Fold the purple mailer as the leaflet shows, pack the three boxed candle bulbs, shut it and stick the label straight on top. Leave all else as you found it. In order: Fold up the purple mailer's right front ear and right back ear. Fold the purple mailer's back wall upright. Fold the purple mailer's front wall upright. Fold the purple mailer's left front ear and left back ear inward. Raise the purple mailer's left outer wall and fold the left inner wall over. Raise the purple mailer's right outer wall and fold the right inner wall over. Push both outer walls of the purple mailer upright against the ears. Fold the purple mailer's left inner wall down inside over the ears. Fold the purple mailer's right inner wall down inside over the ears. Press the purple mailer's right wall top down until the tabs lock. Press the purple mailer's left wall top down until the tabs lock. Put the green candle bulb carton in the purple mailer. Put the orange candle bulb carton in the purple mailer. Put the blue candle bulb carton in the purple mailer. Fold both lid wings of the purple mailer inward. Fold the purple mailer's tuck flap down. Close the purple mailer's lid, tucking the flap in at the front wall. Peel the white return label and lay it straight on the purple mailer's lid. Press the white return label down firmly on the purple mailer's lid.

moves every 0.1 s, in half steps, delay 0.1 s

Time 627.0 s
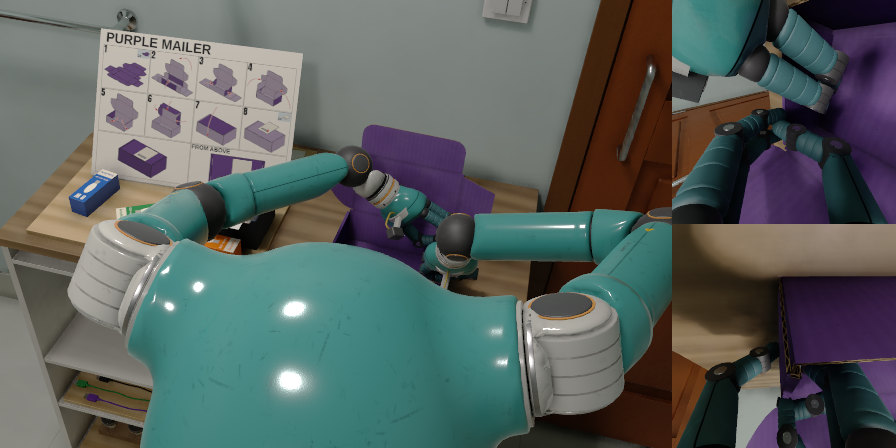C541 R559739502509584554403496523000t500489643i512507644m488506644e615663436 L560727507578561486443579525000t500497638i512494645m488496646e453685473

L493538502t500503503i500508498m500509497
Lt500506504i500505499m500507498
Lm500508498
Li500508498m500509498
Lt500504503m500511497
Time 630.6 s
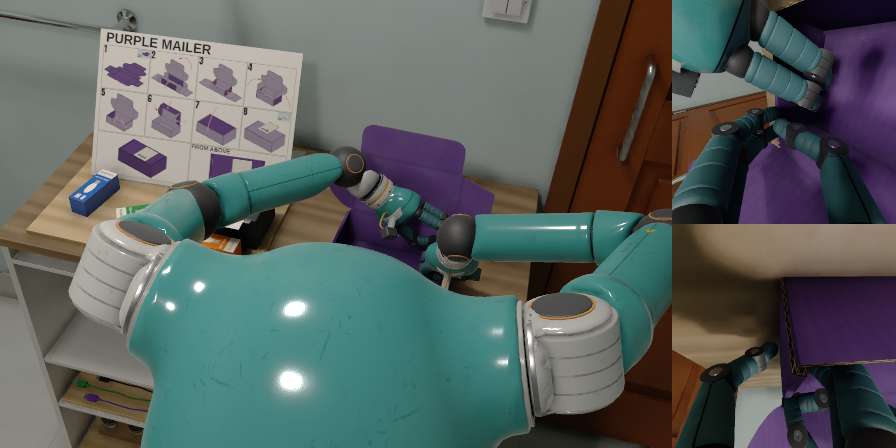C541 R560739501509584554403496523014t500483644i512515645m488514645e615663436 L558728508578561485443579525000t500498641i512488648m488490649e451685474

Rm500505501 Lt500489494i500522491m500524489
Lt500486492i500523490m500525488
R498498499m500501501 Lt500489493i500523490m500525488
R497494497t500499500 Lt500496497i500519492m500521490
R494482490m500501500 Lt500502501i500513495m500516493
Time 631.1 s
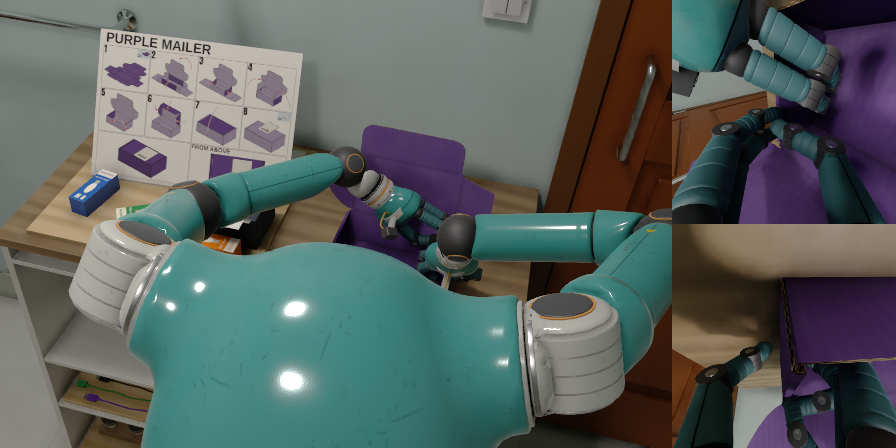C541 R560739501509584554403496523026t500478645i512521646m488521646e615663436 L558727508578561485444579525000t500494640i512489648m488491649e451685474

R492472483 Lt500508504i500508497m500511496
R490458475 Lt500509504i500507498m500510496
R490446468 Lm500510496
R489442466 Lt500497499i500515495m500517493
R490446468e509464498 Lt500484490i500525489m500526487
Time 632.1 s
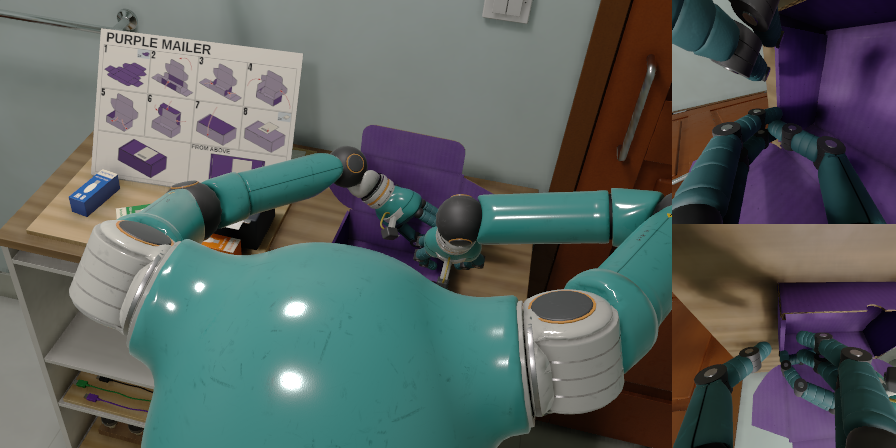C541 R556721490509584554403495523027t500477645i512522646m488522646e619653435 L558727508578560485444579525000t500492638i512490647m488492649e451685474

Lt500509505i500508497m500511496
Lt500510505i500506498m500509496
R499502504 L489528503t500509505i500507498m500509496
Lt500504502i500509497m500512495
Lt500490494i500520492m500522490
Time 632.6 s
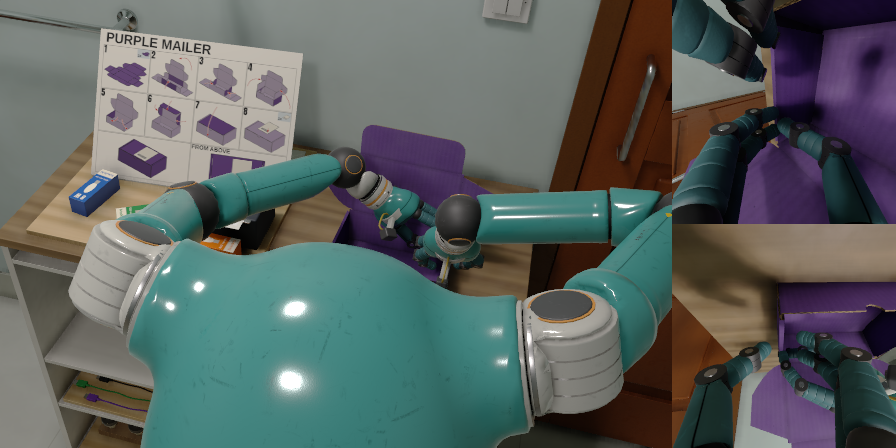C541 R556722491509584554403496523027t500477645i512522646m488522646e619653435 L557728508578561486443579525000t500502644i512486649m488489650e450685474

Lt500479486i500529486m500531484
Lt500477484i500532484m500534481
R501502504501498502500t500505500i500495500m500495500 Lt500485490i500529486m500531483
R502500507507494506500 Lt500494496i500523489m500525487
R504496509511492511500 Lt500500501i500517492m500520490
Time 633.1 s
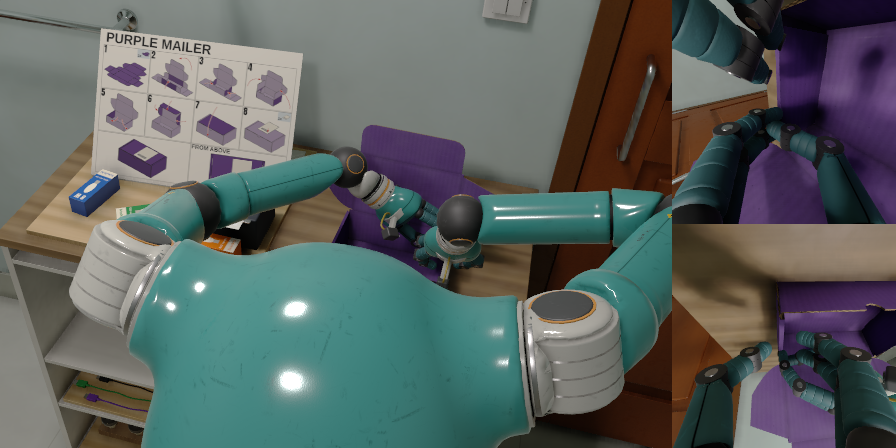C541 R556721491507583555403494522024t500479645i512520646m488521646e619653435 L558727508579560486444579525000t500491637i512491647m488493648e451685474

R506496510515490514500t500505500i500495500m500495500 Lt500505503i500513495m500515493
R506498510515490514500t500505500i500495500m500495500 Lt500510505i500508497m500510496
R506502510515490514500 Lt500511505i500506498m500509496
R505504512515490514500t500505500i500495500m500495500 Lt500510505i500507498m500509496
R506506510515490514500t500505500i500495500m500495500
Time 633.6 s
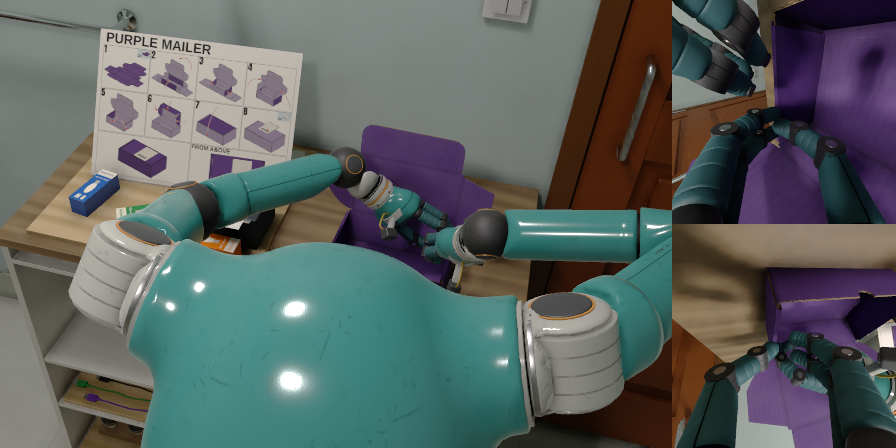C541 R557721493492575566403480511010t500486645i512513646m488514646e626655427 L558728508578561486443579525000t500499643i512487648m488489649e451685474

R504506507513490512500t500505500i500495500m500495500 Lt500496497i500516495m500518493
R503504505509494507500t500505500i500495500m500495500 Lt500483489i500525489m500527487
Rt500505500i500495500m500495500 Lt500475483i500532484m500534482
Ri500496500m500495500 Lt500481487
Rt500505498i500496498m500496498 Lt500490493i500525487m500528485
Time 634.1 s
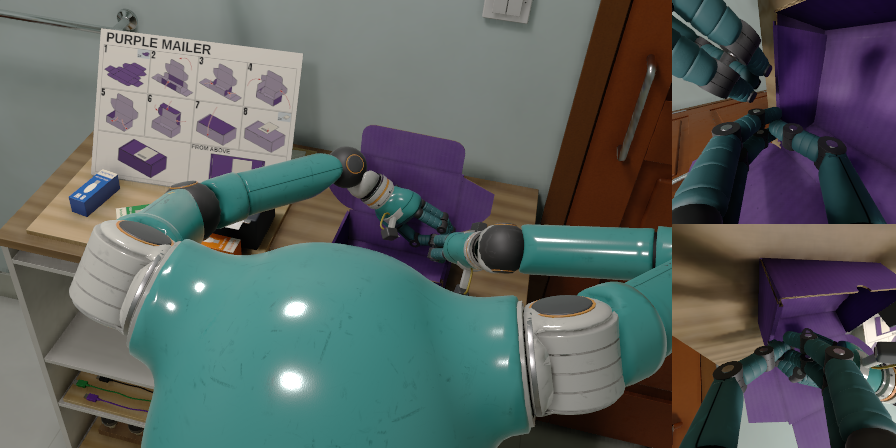C541 R557721495483569571404472504000t500493645i512506647m488507647e630658421 L558727508578560486444579525000t500491637i512490647m488493649e451685474

Rt500515493i500488495m500488495 Lt500498499i500520491m500522489
Rt500524485i500481490m500481490 Lt500503502i500515494m500518492
Rt500521487i500483491m500483491 Lt500508504i500510496m500513494
Rt500514492i500488495m500489495 Lt500511506i500506498m500509497
Rt500507497i500494498m500494498
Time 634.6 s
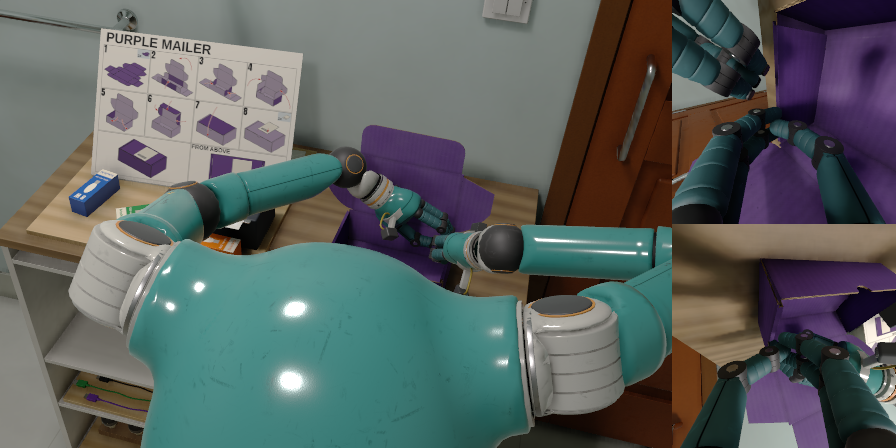C541 R557721495483569571404473504000t500499643i512502645m488502645e630658421 L558727508578560486444579525000t500494639i512489648m488492649e451685474

Rt500500499i500499500m500500501
Rt500498500i500501500m500502500 Lt500502500i500511496m500513494
R501502502t500499500m500501500 Lt500488492i500521491m500523489
Lt500478485i500529486m500532483
Lt500478484i500531484m500533481
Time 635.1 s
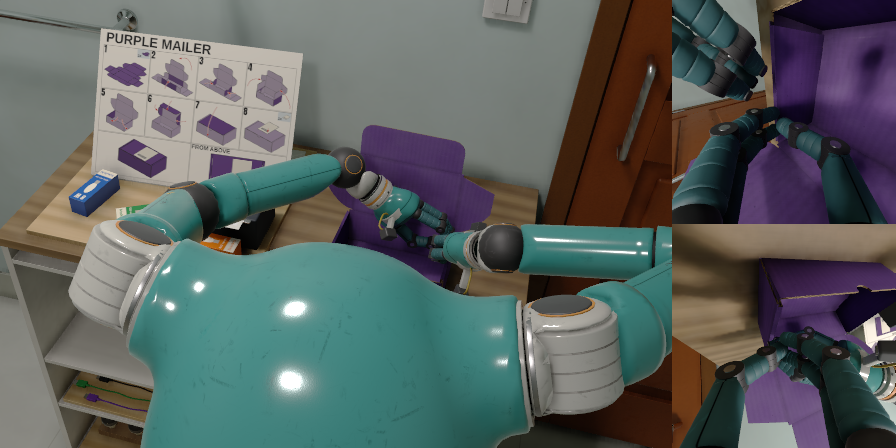C541 R557721495483569571404473504000t500496644i512504646m488504646e630658421 L558728508578561486444579525000t500497641i512488648m488490649e450685474

R501508502i500499500m500499500 Lt500486490i500528486m500531483
R501516502 Lt500494496i500522489m500525487
R501518502 Lt500500501i500517492m500520490
R499516502499500502500 Lt500505503i500513495m500515493
R499516502 Lt500510505i500508498m500510496
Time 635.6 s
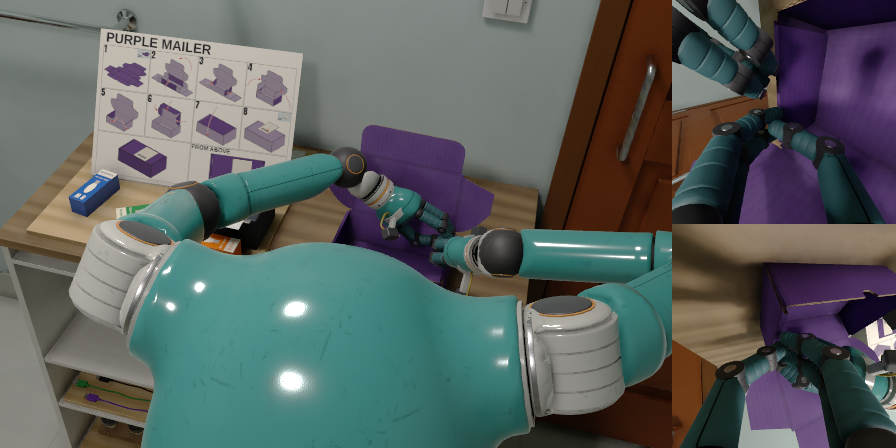C541 R558724495483569571404473504000t500496644i512504646m488504646e630659421 L558727508579560486444579525000t500492639i512490647m488492648e451685474

R499516502 Lt500511506i500506499m500509497
R499516502 Li500507498
R502520501t500503499i500498499m500498499
R500524500t500505498i500495498m500496498 Lt500495496i500515494m500517492
R500528500t500505498i500494498m500495498 Lt500483489i500524489m500527487
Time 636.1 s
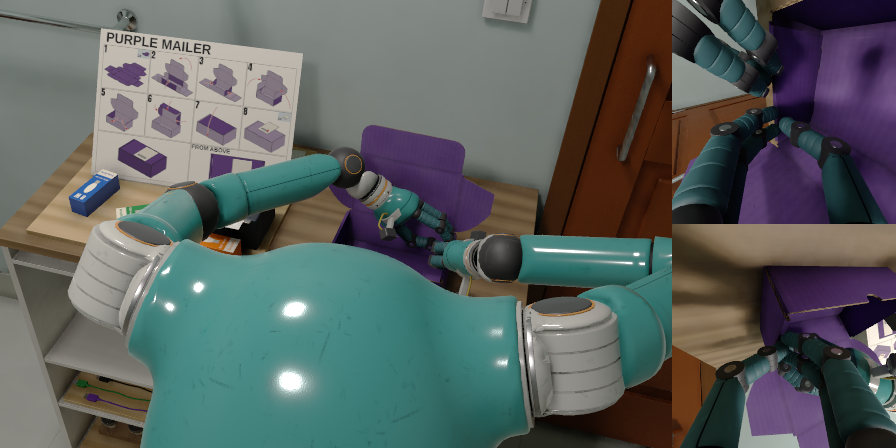C541 R558725495483568571404472504000t500497644i512505647m488504646e630661420 L557728508578561486443579525000t500504645i512486649m488489650e451685474

R500530500t500506498i500492497m500494498 Lt500475482i500531484m500534481
R502526499m500493497 Lt500481487
Rt500505499i500490496m500492497 Lt500490493i500526487m500528484
Rt500505498m500491496 Lt500498499i500520491m500523489
Rt500505498i500489495 Lt500503502i500515494m500518492
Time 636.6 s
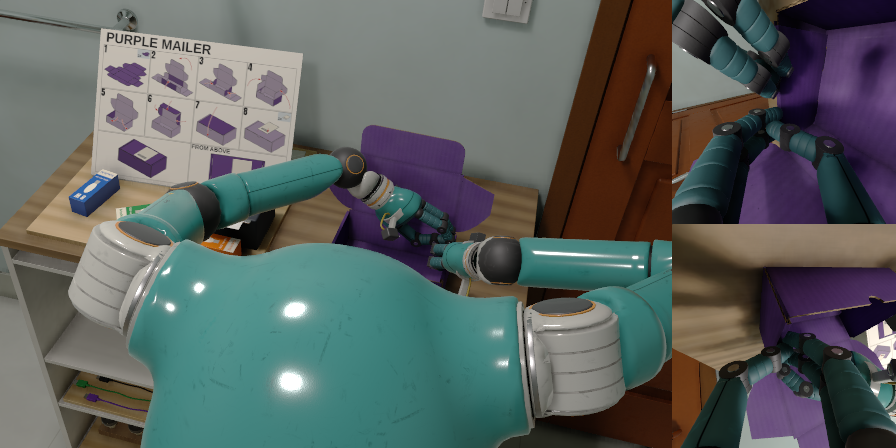C541 R557726495482567572404472503000t500501642i512506647m488505646e630662420 L558727508579560486444579525000t500490637i512491647m488493648e451685474

Rt500506497i500488495m500490495 Lt500508504i500510496m500513494
Lt500512506i500506498m500509496
Rt500507497i500487494m500489495
Rt500507496i500486494m500489495 Lm500510496
Rt500508496m500488495 Lt500503501i500511497m500513496
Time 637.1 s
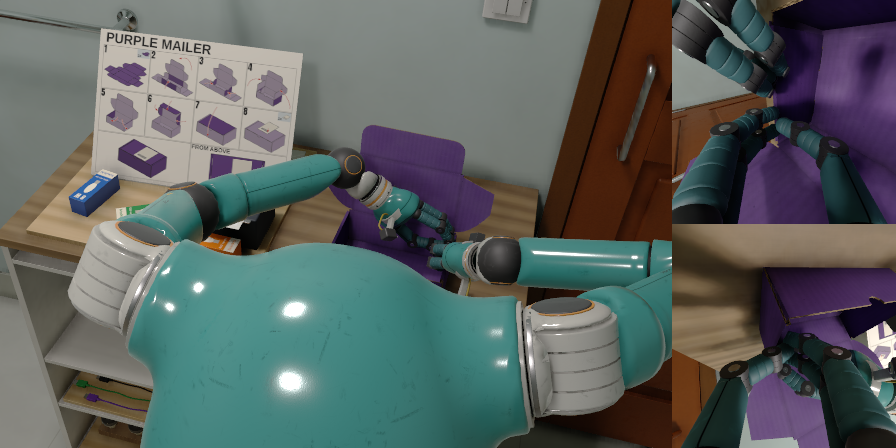C541 R557726495482567572404472503000t500502641i512506647m488504646e630663420 L557728508578561486443579524000t500502644i512486649m488489650e451685474

Ri500485493m500487494 Lt500488493i500520492m500523490
Rt500509495 Lt500478486i500529487m500531484
R503526497t500510494i500484492m500486493 Lt500477483i500532484m500534481
R505530497 Lt500485489
R505534495t500511494i500483492m500485493 Lt500493495i500523488m500526486
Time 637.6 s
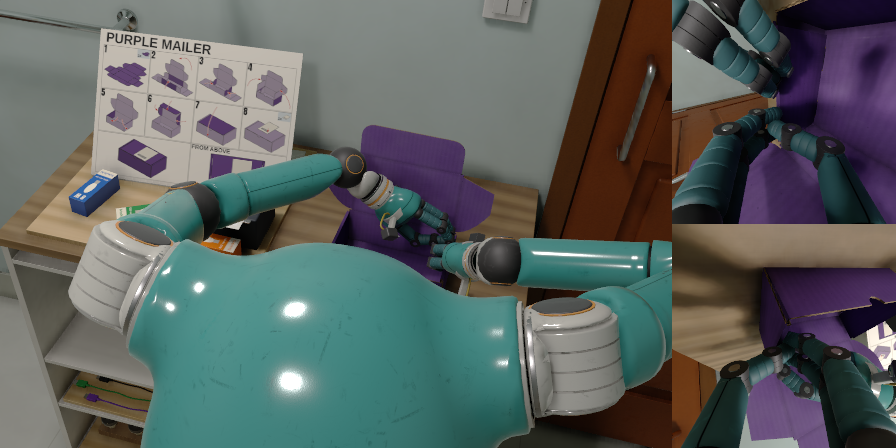C541 R557727495482567572404472503000t500503641i512506647m488504646e630663420 L558727508579560486444579525000t500491637i512491647m488493648e451685474

R505536495t500511494 Lt500499500i500518492m500520490
R505536495t500511494i500482491m500484492 Lt500505503i500513495m500516493
Rt500511494i500481491 Lt500510505i500508497m500511496
Rt500511493i500480490m500483491 Lt500511506i500506498m500509497
hold
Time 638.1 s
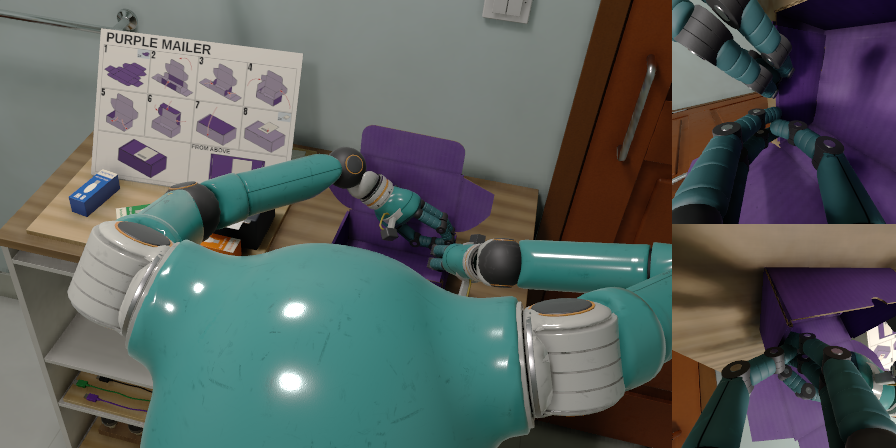C541 R557727495482567572404471503000t500505640i512506647m488504646e630663420 L558728508579560486444579524000t500495639i512489648m488491649e451685474

Rt500512492i500479489m500482491
Lt500496497i500516494m500518492
Rt500511493i500480489m500482490 Lt500483489i500525489m500527486
Rm500481490 Lt500475482i500532483m500535480
Rt500512492i500479488 Lt500481486i500530484m500533481
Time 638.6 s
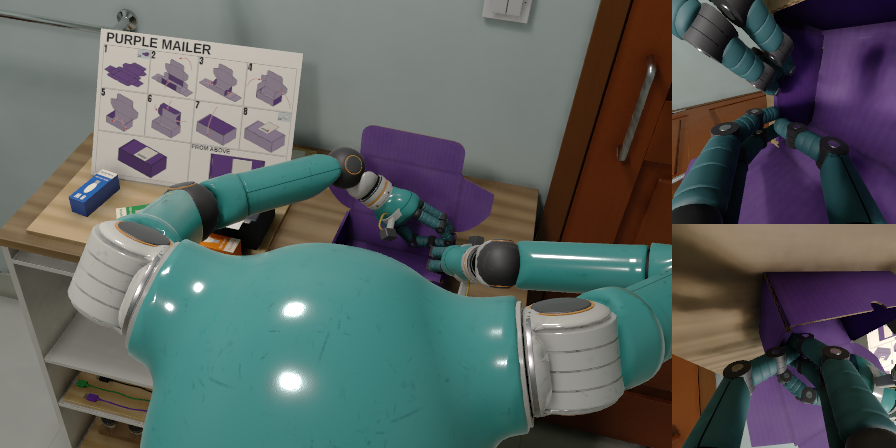C541 R557728495482567572404471503000t500508638i512504646m488503645e629664420 L558728508578560486444579525000t500495639i512489648m488491649e451685474

R507520498i500478487m500480489 Lt500489493i500526487m500529485
R502510499t500513491i500477487m500479489 Lt500497499i500520491m500523489
R499500502t500514490i500476486m500479488e495488509 Lt500502502i500515494m500518492
R499490504t500515489m500479488 Lt500507504i500511496m500514495
R501480502m500479488 L489524503t500512506i500507498m500509497
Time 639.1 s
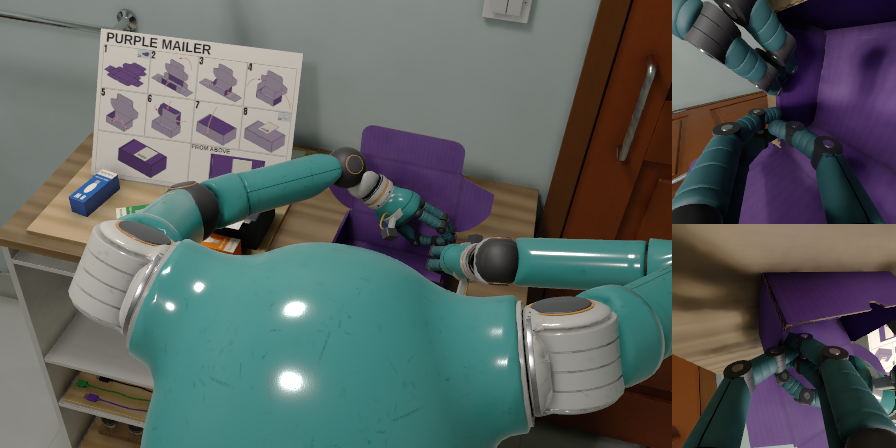C541 R556727495482569571404472504000t500507639i512503646m488502645e629663421 L558727508578560486444579525000t500493639i512490648m488492649e451685474

R502474501i500477487m500479488 L491518502t500511505i500507498
R502476499t500516488i500478487 L496510501m500510496
R500480494t500488506i500504502m500503502 L498500499
R498486491i500504502 L498490499t500490494i500516493m500519491
R500496494 L496480501t500487493i500515493m500517491
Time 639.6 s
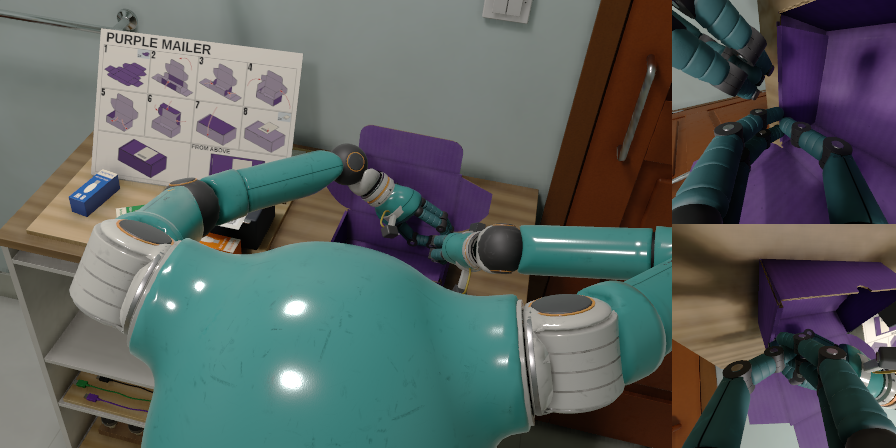C541 R556721495483569571404472504000t500505641i512501646m488502646e630658421 L557726508577562486442578524000t500504644i512493647m488495648e450684475

Ri500502500 L493474502t500492496i500508496m500508495
L489474503t500498500i500502499m500502498
Rt500491504i500502500 L489484501t500502500i500499500m500499499
R499506498 Lt500502500
L498504499m500501499
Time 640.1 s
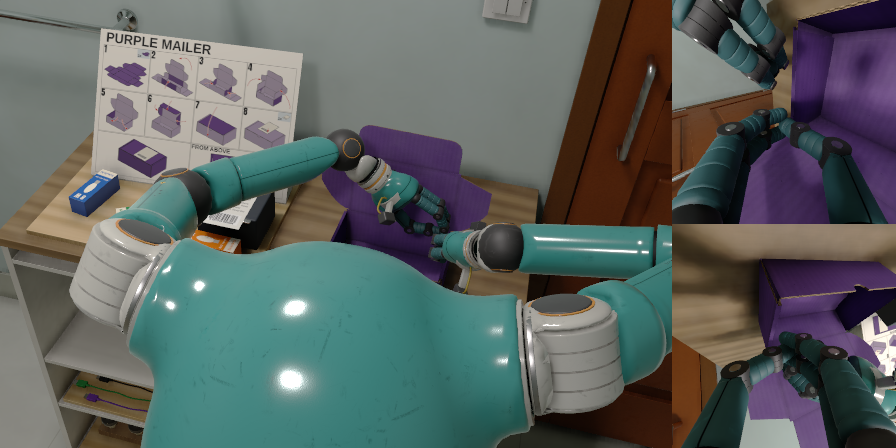C541 R556720494483569571404472504000t500504641i512503646m488503647e630657421 L555720509577563486441577525000t500503644i512495646m488496647e448680476

Rt500491504 Li500501500
Rm500502501
Rt500491504
Rt500491504
R501506498t500491503i500503501 L500508500
hold
Lm500502500
Rt500492503i500503501
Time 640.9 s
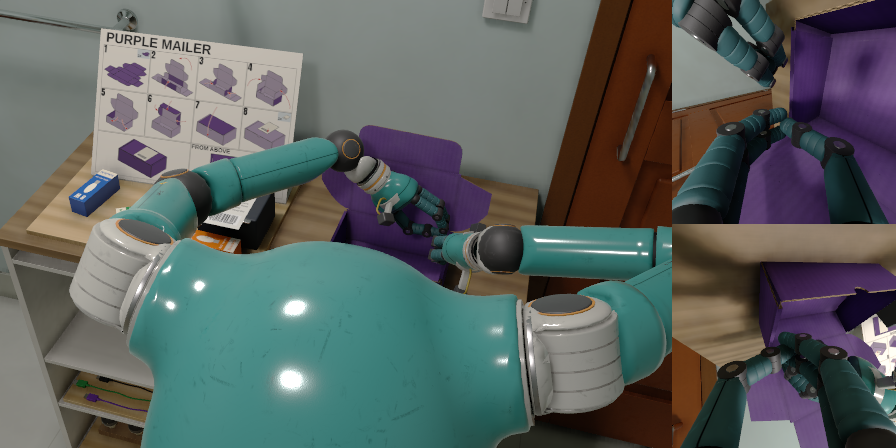C541 R556721494483569571404472504000t500502640i512502646m488502646e630658420 L555721509577563486441577524000t500504643i512495646m488496646e448681476

hold
Ri500504501m500503501 L496502499
L474494505t500499501m500502499
Rt500492503i500505502m500504501 L448482515502500501500
L432480514511498505500e432478504
L426486507521496508500i500501499e418472502
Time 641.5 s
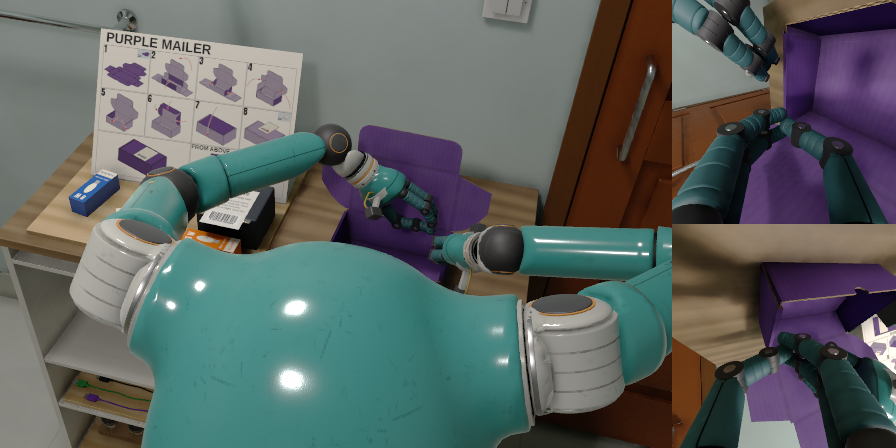C541 R556721494483569571404472504000t500501639i512501646m488501646e630658420 L548718511577563488441577526000t500504644i512495646m488497647e443680476

R501502498t500492503m500505502 L432490500528494510500
Ri500506502 L439496496530492512500t500500499m500501499
L443496495532492513500
Rt500492503 L443500495532492513500m500502499
L442502492532492513500
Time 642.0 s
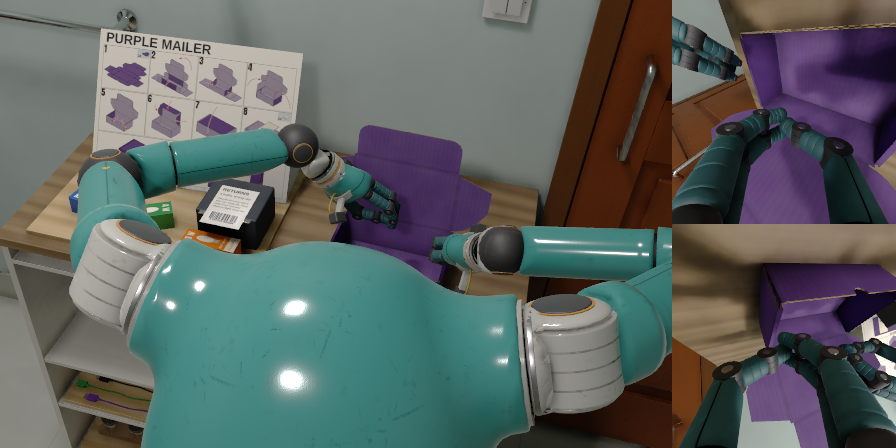C541 R557721494483569571404472504000t500500639i512502646m488501646e630658420 L530716511569571511431561540000t500504644i512495646m488496647e422672475

Rm500505502 L442504490532494513500
Rt500502500i500498499m500498499 L443506488531494515500
Rt500515493i500487493m500488493 L445508487531492515500t500499501m500502499
Rt500525486i500478488m500479488 L445510487532492513500
Rm500481489 L445512489530492510500
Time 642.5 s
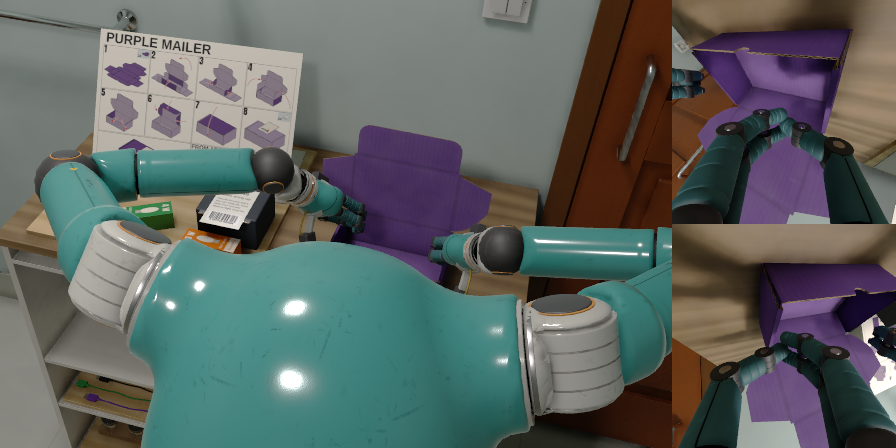C541 R557721494483569571404472504000t500498640i512503646m488502645e630658420 L515717508559572537422538550000t500504644i512495646m488496647e409669470

Rt500513493i500488494m500488494 L454516496521496508500
Rt500506497i500493497m500493497 L466522501509498505500t500500499m500502499
Rt500501500i500498500m500498500 L482518503
Rt500494503i500503502m500503502 L493508502502500501500
Rt500494503i500504502m500503502
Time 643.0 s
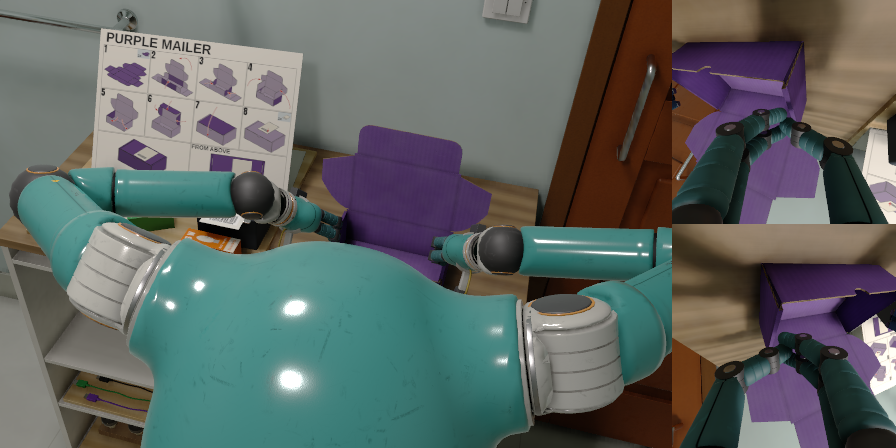C541 R557721494483569570404472504000t500500640i512502646m488502646e630658420 L506721508554569548419528551000t500504644i512495646m488496647e401672465

Rt500494502
hold
Rt500496501
L502498501
Rt500509496i500492496m500493496 L502496501
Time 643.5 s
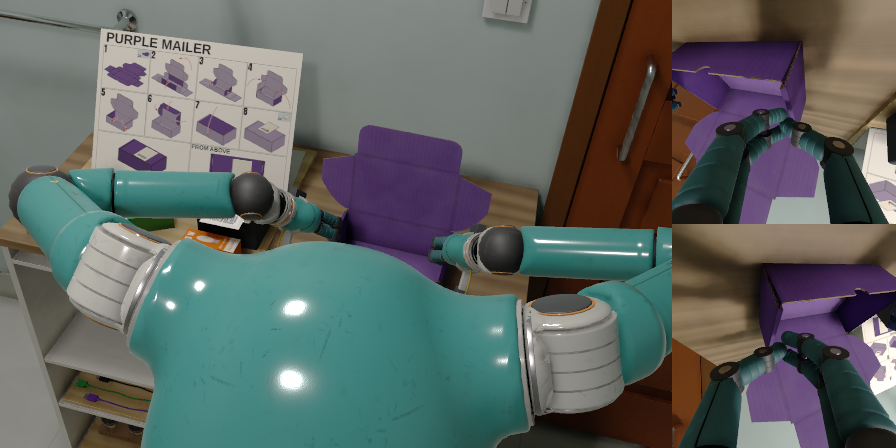C541 R557721494483569570404472504000t500494642i512505647m488505647e630658420 L506721508554569548419528552000t500504643i512495646m488496647e401672464

Rt500520489i500483490m500484490
Rt500526484i500478487m500478487 Lt500499501
Rt500519489i500484491m500484491
Rt500510494i500490495m500490495
R500504500t500504498i500495498m500495498 L500502500
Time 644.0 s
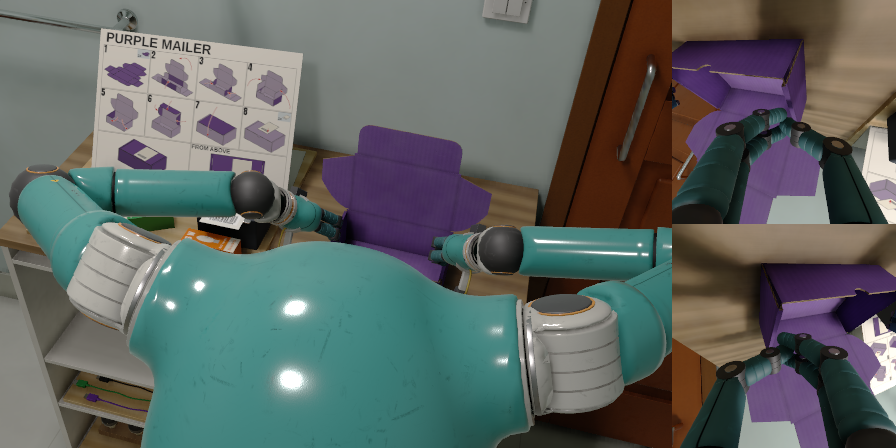C541 R556721494483569570404472504000t500502640i512501645m488501645e630658420 L506720508554569548419528552000t500504644i512495646m488496647e401672465

R500514500t500498501i500500501m500500501 L496508501t500500499
R500520500t500493503i500504502m500504502 L493514502
R500520500t500494502 L496516501
R500514500 L500514500
R500510500t500498502i500500501m500501501 L500514500
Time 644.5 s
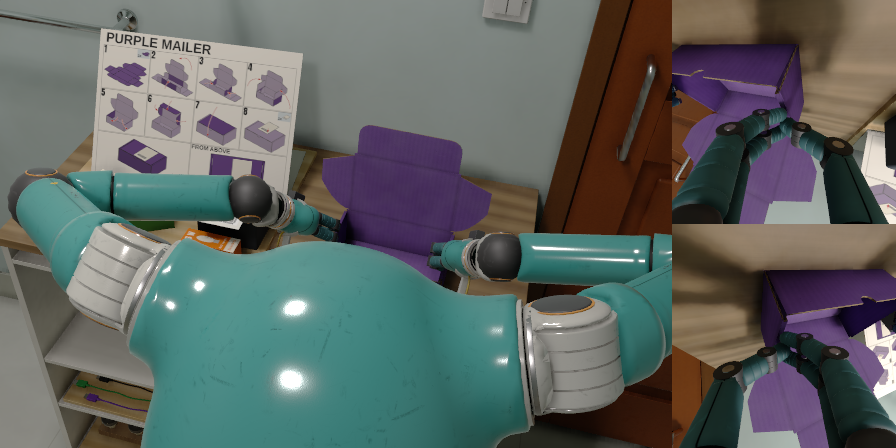C541 R556725494483569570404472504000t500498641i512504647m488504647e630660420 L505723508554569548419528552000t500504644i512495646m488496647e401673464

R500510500t500499501 L498518499
Ri500498500 L498522499
Rt500502500i500494498m500497499 L496526499
Rt500505499i500491496m500494497 L494530498t500499501
Rt500507499i500490496m500493497 L494534498
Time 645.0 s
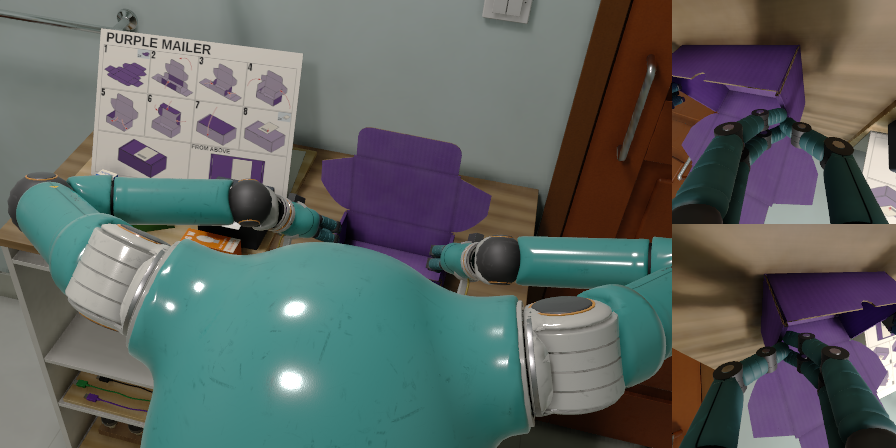C541 R556726493483569571404472504000t500497642i512506648m488504647e629661420 L506724508556567549420528552000t500504644i512495645m488496647e401674463

Rt500507498i500490495m500493496 Li500502501
Rt500507498i500489495m500492496 Lt500500499
Rt500507497m500491496 Lt500500499
Rt500508496i500488494m500490495
Rt500509496i500487494m500489495
Ri500486494
R504496501t500510496i500485493m500487494 L494530498
R504490501t500511495 L494520498
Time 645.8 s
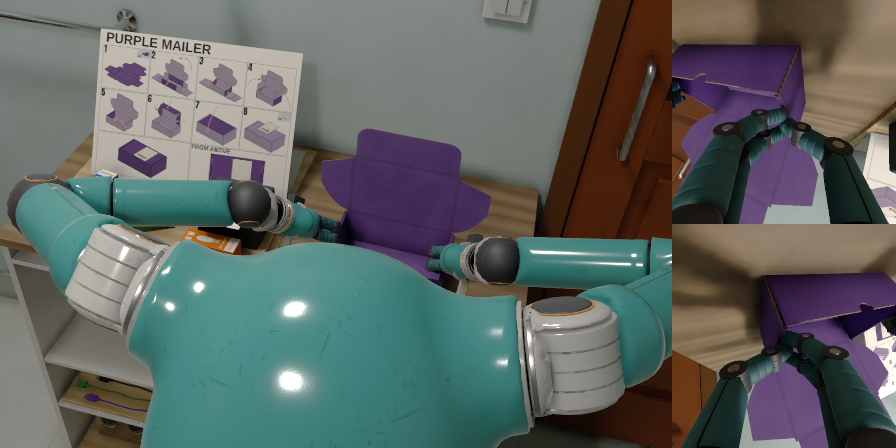C541 R556726493482569571404472504000t500501642i512505648m488504647e629662421 L506724508556567549420529553000t500504644i512495644m488496647e401675463

R503484503t500511494i500484492m500486493 L496510499t500499501
R503478503t500512493i500483491 L498498499
R502476501t500512493m500485492 L500488500t500499500
R500480500t500493503i500500499m500500499 L504480499
R500488500 L504480499
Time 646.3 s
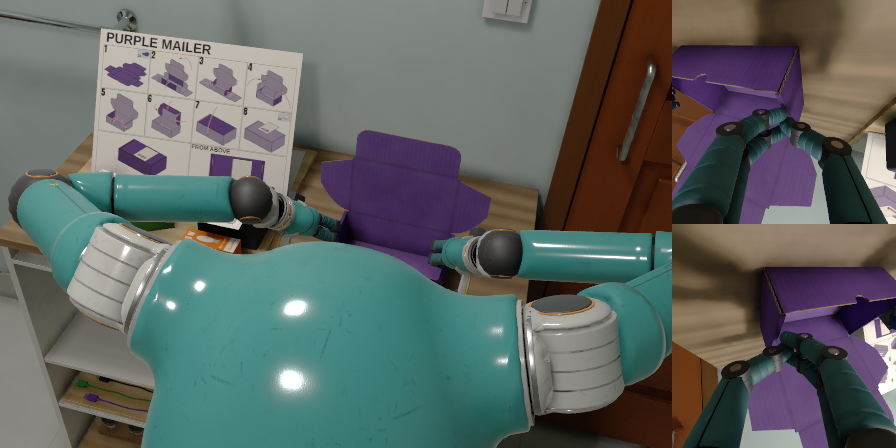C541 R557722493483569570404472504000t500502643i512503647m488504647e630659420 L505723508554569548419528552000t500504645i512495646m488496647e401673464

R500496500
Rt500498500i500497498m500497498
Rt500498501m500497499 L500502500
Rt500496501i500498499m500498499
Rt500497501
hold
R500502500 L500504500
Rt500498501i500498499m500498499
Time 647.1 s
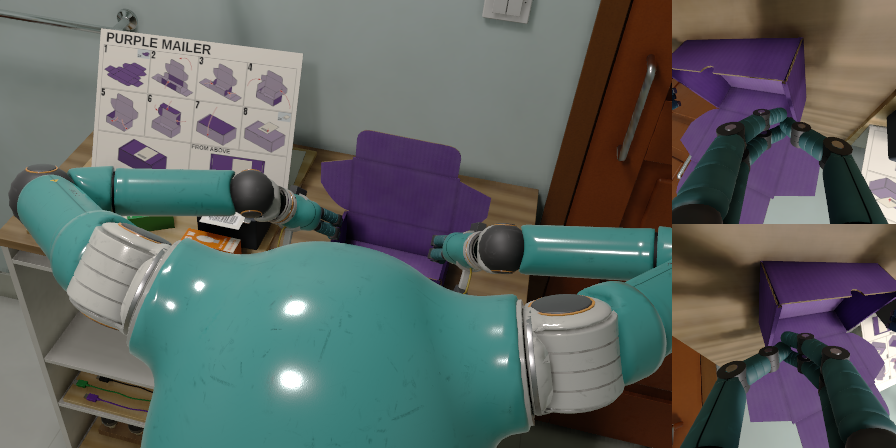C541 R556720494483569571404472504000t500499643i512505647m488505647e630658420 L506720508554569548419528552000t500504644i512495646m488496647e401672464

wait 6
Rm500499499
Rt500497501
R500500500i500499499
R512494501497492495500t500495502i500501500m500501500 L494498500496490499500t500503500i500498500m500499499
R530484504494480490500t500486503i500510501m500510501 L482492503492476500500t500515502i500486501m500486501
R550474506492470485500t500478503i500518501m500518501 L471486509490468499500t500522502i500481501m500479501
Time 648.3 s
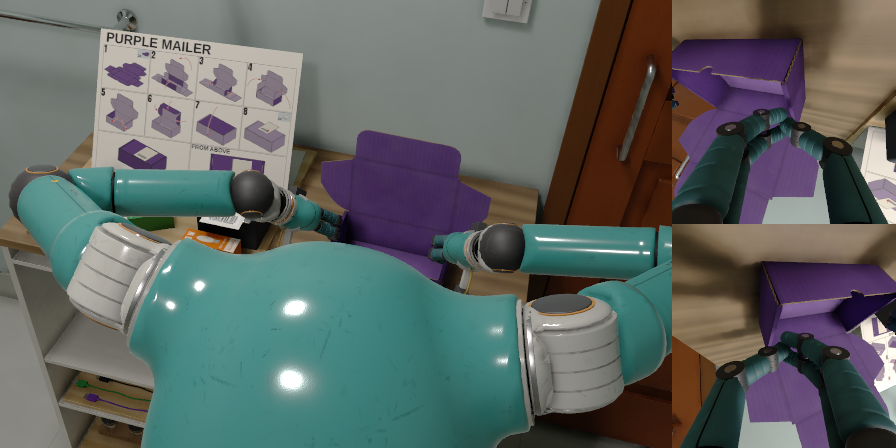C541 R557720494482569570404473502000t500498642i512505647m488505647e631656420 L505720508553569549418528549000t500504644i512495646m488496647e401672464

R563468505490468485500t500479502i500518500m500518500 L461482512490464499500t500527501i500475500m500473500
R567464506490468485500e513410468 L455480513487464501500i500481500m500479500
R567464506491468487500e506416471 L451480513487464501500m500487499
R564466507492468485500m500502500 L450480515490464499500i500494500
R561468506492468485500 L453482514490464499500
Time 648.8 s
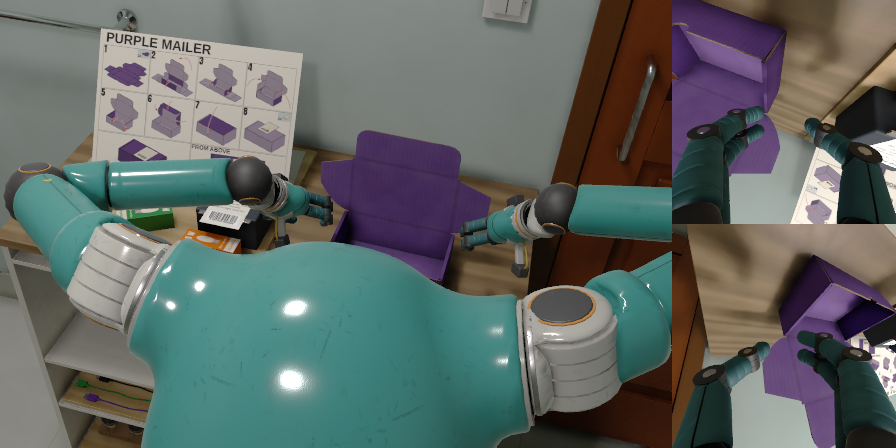C541 R573711495474577558404485476031t500475645i512523647m488523647e635635412 L494715511537575556407532518047t500533646i512469647m488468647e400670464

R556470507490468485500t500501500 L453484512489464501500
R552472506490468485500i500499500m500499500 L453486512489464501500
R548474505490468485500 L453486514490464499500
R544476506492468485500 L453490512490464499500
R540478505492466485500 L455490513490464499500e498484501
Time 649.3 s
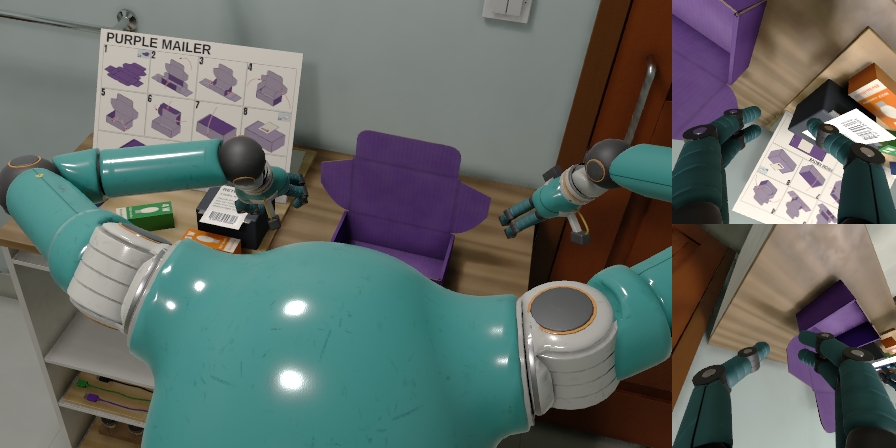C541 R588703497471585543413495451031t500475645i512524647m488523647e635627408 L481711515518580557407533483051t500534646i512467647m488466646e398667464

R538480506492468485500 L455492513490464499500
R536480506492468485500 L453494512490464499500
R534484505490468485500 L453498512488466499500
R534482505490468485500 L453494514490466499500
R532482505492468485500 L455496513490464499500
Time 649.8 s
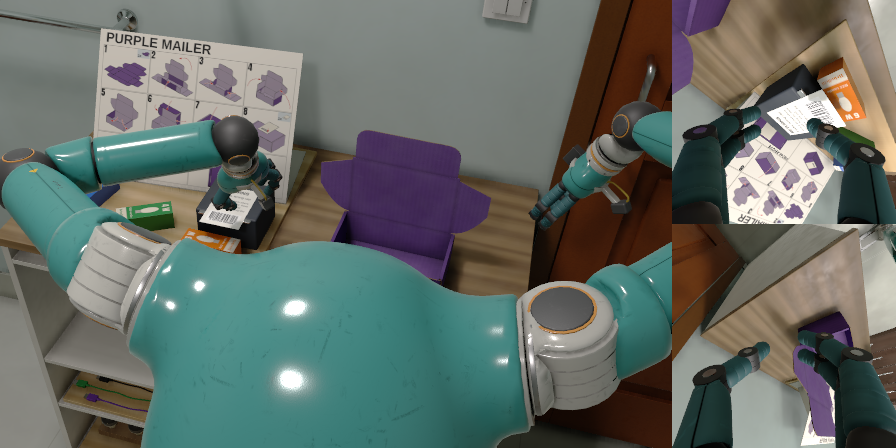C541 R599698497472592527431501428030t500476645i512523647m488523647e633627411 L468709518501585552419531451051t500534646i512467647m488466646e397664464

R532482505492468485500 L455498513490464499500
R531482507492468485500e482490526 L453500514490464499500
R529484506492470485500 L451500513490464497500
R530486504492470483500 L449502513488464497500
R526486505492468483500 L448502515488464499500
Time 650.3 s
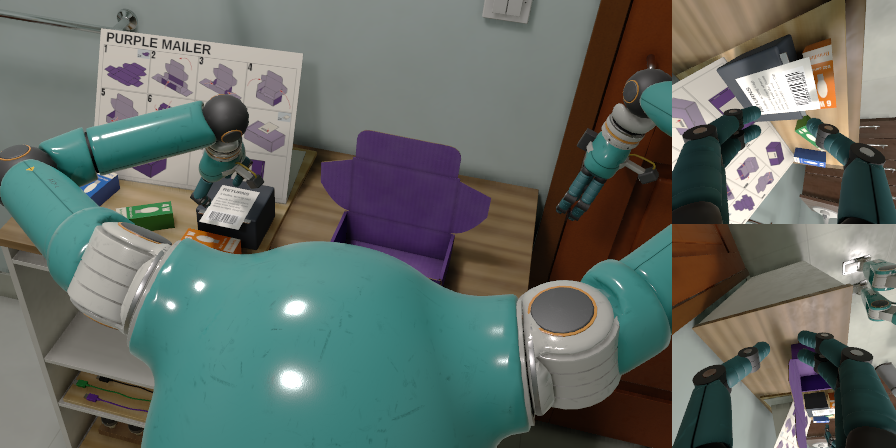C541 R607693498479597512455502411030t500476645i512523647m488523647e629626418 L455709521486590541440526424051t500534646i512467647m488466646e396663464

R522488504492468485500 L448502515490464499500
R513492504492478490500 L446502514490466497500
R506498502497490495500 L444504516490466497500
R502500501499498498500 L444506516490464499500
L443504518490464499500
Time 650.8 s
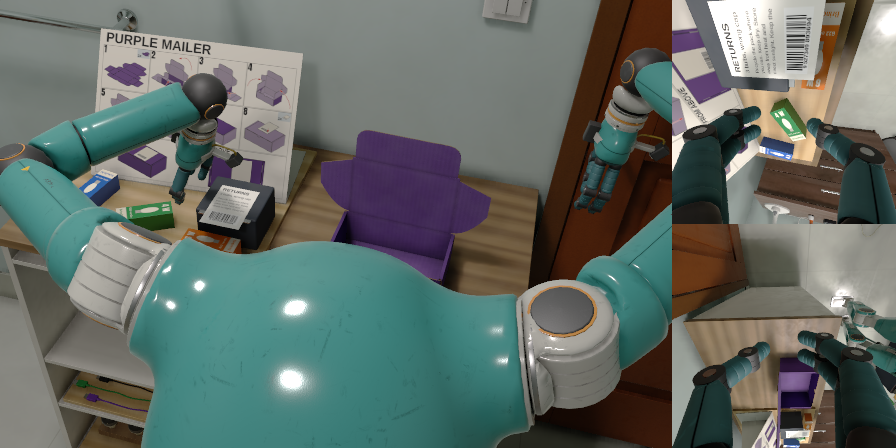C541 R612690499488599503476500403030t500476645i512523647m488523647e626626423 L440710525478594526469518407051t500534646i512467647m488466646e396662463

L443504518488464497500
L441506517488466497500
L441506517490466499500
L443506518490464499500
L450504517490464499500
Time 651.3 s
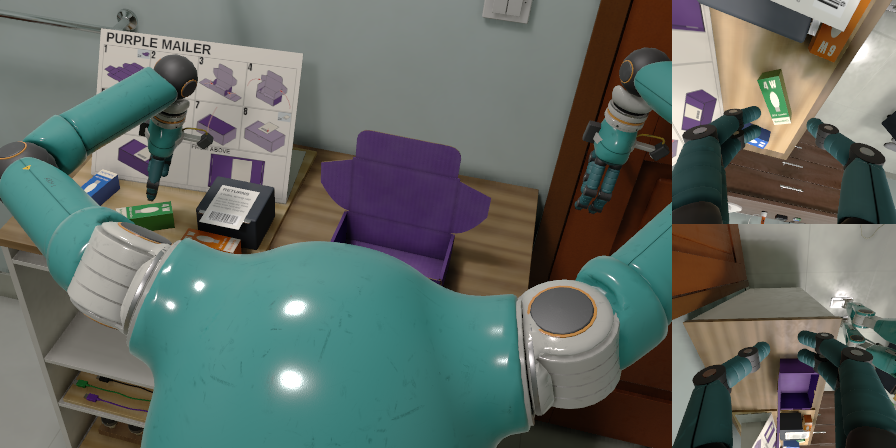C541 R612690499489599502476500403030t500476645i512523647m488523647e626626424 L425711529474596507501508400051t500534646i512467647m488466646e397662464

L459504514490466499500
L473504509492474500500
L489502503
hold
hold
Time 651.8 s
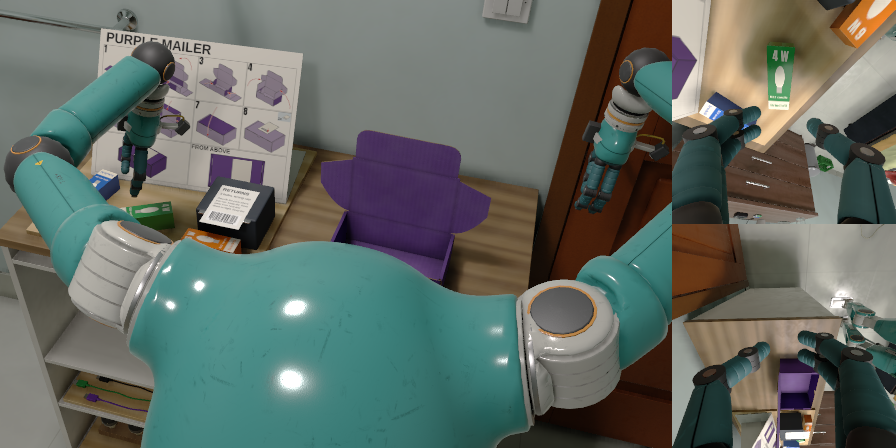C541 R612690499489599502476500403030t500476645i512523647m488523647e626626424 L416712532475597493526500404051t500534646i512467647m488466646e401662467

hold
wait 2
L500498500
R500498500
hold
hold
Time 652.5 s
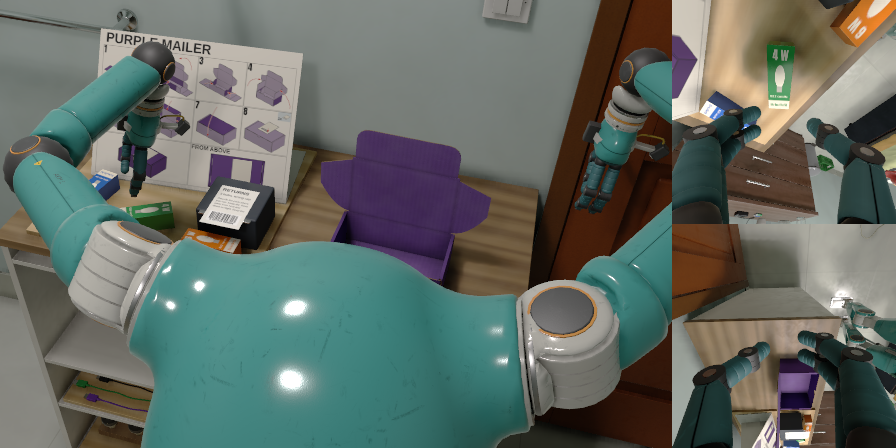C541 R612690499488599502476500403030t500476645i512523647m488523647e626626424 L416712532475597493526500403051t500534646i512467647m488466646e401662467

hold
L498530506t500499500i500501500m500501500e504506501
L499560510e510518503
L499574510500502500500
L499568510
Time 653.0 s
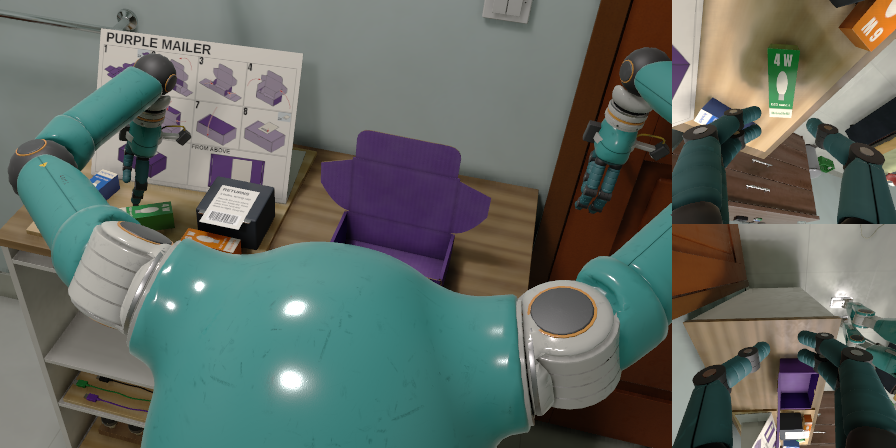C541 R612690499488599502476499403030t500476645i512523647m488523647e626626424 L415720533475597493526500403050t500534646i512467647m488467646e402663468

L496554505
L498542501
L496534499
L498530499
L498518499
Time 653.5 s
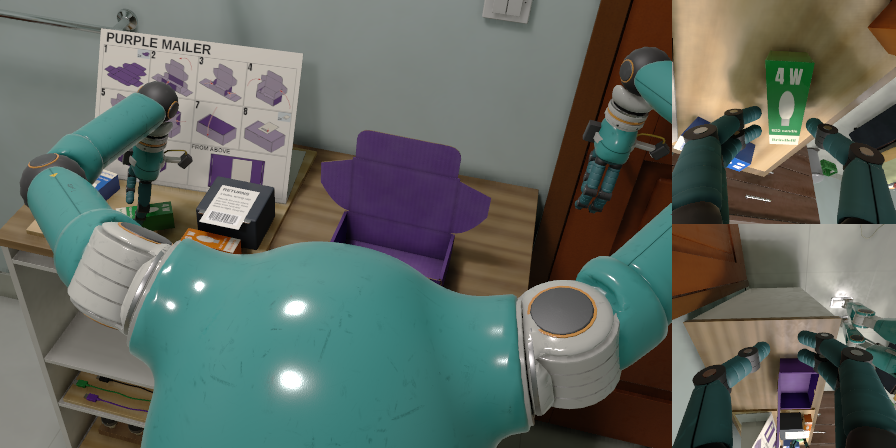C541 R612690499488599502476500403030t500476645i512523647m488523647e626626424 L415733534475597493525500403049t500533646i512468647m488467646e405669468

hold
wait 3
Lt500495500i500505500m500505500
hold
Lt500495500i500505500m500505500
Lt500495500i500505500m500505500
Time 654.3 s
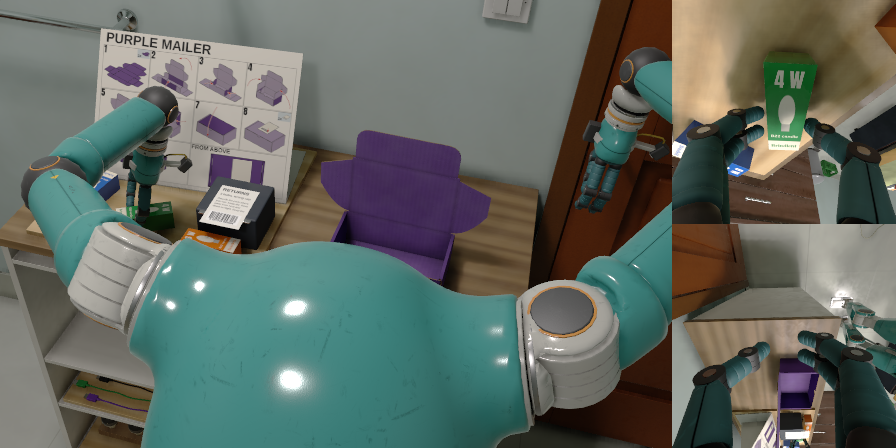C541 R612690499488599502476500403030t500476645i512523647m488523647e626626424 L415734534475597494525500403042t500530646i512471647m488471647e405670468

Lt500495500i500505500m500505500
Lt500495500i500505500m500505500
Lt500499500i500501500m500501500
Lt500496498i500503499m500502499
Lt500492497i500505498m500505498
Lt500490497i500507498m500507498
